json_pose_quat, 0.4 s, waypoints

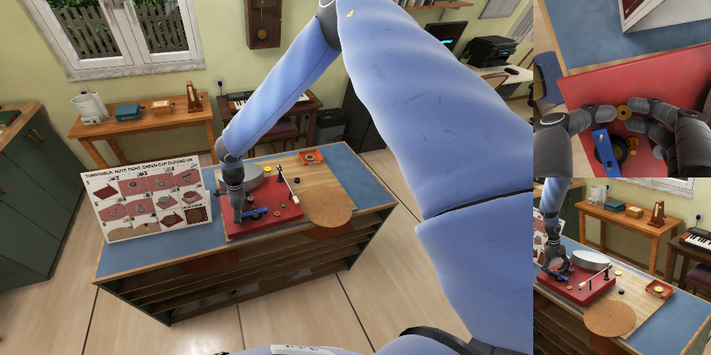R 672 41 916, 1 0 -100, 100 -9 1, 14, tips 0 -20 158, 15 17 159, -15 15 159. Base. Head -7 46. Camera 138 -12 1680, 69 -8 -72, -12 -99 0
{"arm": {"position": [0.672, 0.041, 0.916], "rotation": [0.002, 0.738, 0.675, 0.002], "gripper": 0.014, "thumb": [0.000, -0.020, 0.158], "index": [0.015, 0.017, 0.159], "middle": [-0.015, 0.015, 0.159]}, "base": [0.000, 0.000, 0.000], "head": [-0.118, 0.799]}

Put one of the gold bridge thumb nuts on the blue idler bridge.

{"arm": {"position": [0.672, 0.041, 0.934], "gripper": 0.000, "thumb": [0.000, -0.017, 0.157], "index": [0.015, 0.014, 0.158], "middle": [-0.015, 0.013, 0.158]}}
